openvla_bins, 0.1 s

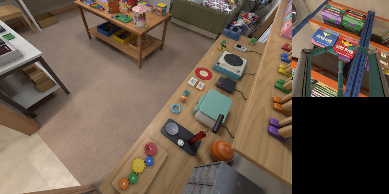R -1209 1354 71, 43 88 20, 80 -48 37, 60, tips 0 -36 200, 31 18 199, -31 18 200. Base. Camera 1661, 6 -55 -83

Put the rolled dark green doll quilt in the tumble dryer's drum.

128 128 128 128 128 128 88 128 128 128 128 128 128 128 128 128 130 134 133
